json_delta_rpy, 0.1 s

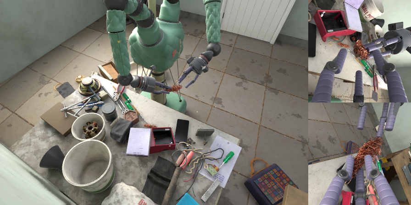R 350 -461 244, 72 54 -44, 45 12 88, 22. L 407 -399 274, -31 -84 -45, -30 -36 88, 52. Camera 692 -1106 1023, -36 52 -77, 85 52 -4

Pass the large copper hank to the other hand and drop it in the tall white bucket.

{"right": {"grip": 0.00}, "left": {"position": {"x": -2.7, "y": -8.5, "z": -4.3}}}
